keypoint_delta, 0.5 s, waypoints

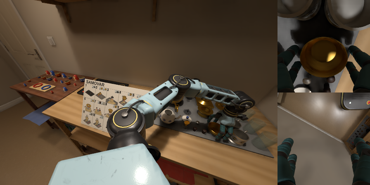R 371 251 -497, 0 100 0, -21 0 98, 112, tips 19 -66 131, 19 66 131, -19 66 131, -19 -66 131. L 461 497 320, 0 100 0, -16 0 -99, 94, tips 19 55 131, 19 -55 131, -19 -55 131, -19 55 131. Base. Head 78 36. Camera 1336, 0 59 81, 100 0 0

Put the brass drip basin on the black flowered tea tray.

R500500500500500500500500500 L500500500506500535495500464t500477499i500528499m500528499r500473499 B500500500
